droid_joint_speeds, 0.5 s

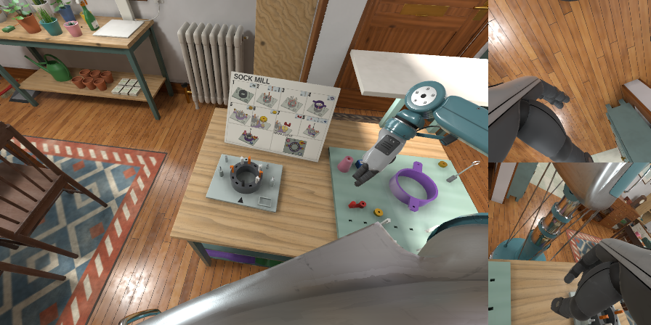R joints -16 68 11 99 104 -94 -102, 259 -432 1023, -1 0 -100, -29 96 0, 16, tips 15 25 125, 15 69 125, 6 43 74. L joints -45 15 -1 66 2 -56 -1, -258 381 718, -95 20 -25, -27 -9 96, 96, tips 15 12 123, 21 -106 124, 4 -106 125. Torso joints 458. Base. Head -21 54. Camera 96 -26 1505, 55 -21 -81, -36 -93 0

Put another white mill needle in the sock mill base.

[-0.20, 0.15, -0.31, -0.39, -0.32, -0.09, -1.47, 0.83, 0.000, 0.000, 0.000, 0.000, 0.000, 0.000, 0.000, 0.000, 0.000, 0.00, 0.00, 0.00, 0.00, 0.00, 0.00, 0.00, 0.00, 0.000, 0.000, 0.000, 0.000, 0.000, 0.000, 0.000, 0.000, 0.000, -0.001, 0.000, 0.000, 0.000, 0.00, 0.00]
